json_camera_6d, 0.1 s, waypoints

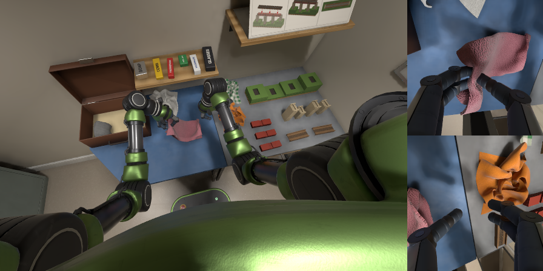R 58 -103 900, 34 32 88, 92 -31 -24, 40, tips 0 -29 146, 12 28 147, -12 28 147. L -168 -53 843, 12 39 91, 98 -17 -6, 3, tips 0 10 142, 12 -10 144, -12 -11 144. Base. Camera 869, 0 -41 -91
{"right": {"position": [0.058, -0.103, 0.900], "rotation": [-0.200, -0.894, 0.401, 0.919, -0.313, -0.240], "gripper": 0.040, "thumb": [0.000, -0.029, 0.146], "index": [0.012, 0.028, 0.147], "middle": [-0.012, 0.028, 0.147]}, "left": {"position": [-0.168, -0.053, 0.843], "rotation": [-0.134, -0.906, 0.402, 0.983, -0.171, -0.058], "gripper": 0.003, "thumb": [0.000, 0.010, 0.142], "index": [0.012, -0.010, 0.144], "middle": [-0.012, -0.011, 0.144]}, "base": [0.000, 0.000, 0.000]}

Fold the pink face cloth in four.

{"right": {"position": [0.058, -0.104, 0.900], "rotation": [-0.200, -0.894, 0.401, 0.919, -0.313, -0.240], "gripper": 0.040, "thumb": [0.000, -0.029, 0.146], "index": [0.012, 0.029, 0.147], "middle": [-0.012, 0.028, 0.147]}, "left": {"position": [-0.171, -0.067, 0.812], "rotation": [-0.133, -0.905, 0.404, 0.984, -0.171, -0.058], "gripper": 0.000, "thumb": [0.000, -0.010, 0.131], "index": [0.012, 0.005, 0.137], "middle": [-0.012, 0.006, 0.137]}, "base": [0.000, 0.000, 0.000]}
